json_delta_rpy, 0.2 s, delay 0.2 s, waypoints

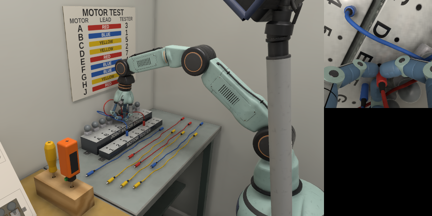R 624 2 84, 9 3 -100, 100 1 9, 6, tips 0 -7 142, 13 4 133, -11 6 133. Base. Camera -106 853 587, 48 -79 -37, -85 -53 3

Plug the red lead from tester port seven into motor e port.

{"arm": {"position": {"x": -0.6, "y": -1.0, "z": -5.7}, "rotation": {"roll": -0.3, "pitch": 0.1, "yaw": -0.3}, "grip": 0.00, "thumb": {"thumb_x": 0.0, "thumb_y": 5.0, "thumb_z": -2.3}, "index": {"index_x": -13.4, "index_y": -4.1, "index_z": -9.5}, "middle": {"middle_x": 11.4, "middle_y": -6.2, "middle_z": -9.2}}, "base": {"forward": -0.1, "left": -0.1, "turn_left": 0.0}}
